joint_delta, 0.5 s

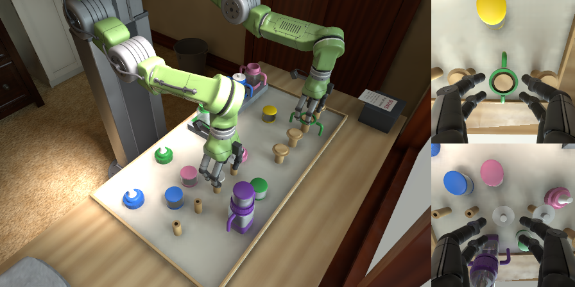R joints 2 10 43 49 134 128 42, 571 -214 115, -1 0 -100, -1 100 0, 57, tips 18 -36 147, 18 37 147, -18 37 146, -18 -37 146. L joints -2 31 25 35 143 112 56, 635 182 88, 0 1 -100, -1 100 1, 62, tips 18 39 146, 18 -39 146, -18 -39 146, -18 39 147. Torso joints 731. Base. Camera 883 -626 760, -43 54 -72, 78 62 0

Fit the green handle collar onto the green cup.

R500503495501503492504501t500500500i500500500m500500500r500500500 L500501498500503495502501t500500500i500500500m500500500r500500500
